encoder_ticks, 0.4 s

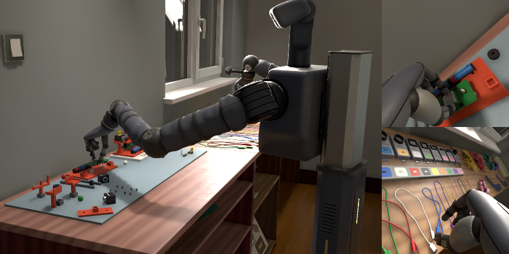R joints 64 66 -45 93 47 -92 49, 572 -498 211, -4 -8 -100, 81 -59 1, 13, tips 15 27 124, 15 66 126, 7 44 74, -10 40 66, -22 39 60. L joints 60 21 -44 62 22 -76 37, 735 246 68, -1 8 -100, -97 -24 -1, 8, tips 15 -31 124, 16 -62 125, 6 -45 63, -10 -43 57, -22 -42 51. Torso joints 609. Base. Camera -587 1343 551, 61 -77 -21, -78 -62 2
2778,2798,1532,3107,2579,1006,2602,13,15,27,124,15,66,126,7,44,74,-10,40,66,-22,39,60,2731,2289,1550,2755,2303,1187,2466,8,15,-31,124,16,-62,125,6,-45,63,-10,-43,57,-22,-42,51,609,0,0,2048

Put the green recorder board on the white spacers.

2778,2798,1532,3107,2579,1006,2602,12,15,27,124,15,66,126,6,44,74,-10,40,66,-21,39,60,2723,2286,1549,2747,2298,1201,2468,0,18,-50,118,19,-44,118,6,-45,63,-10,-43,56,-22,-42,50,609,0,0,2048
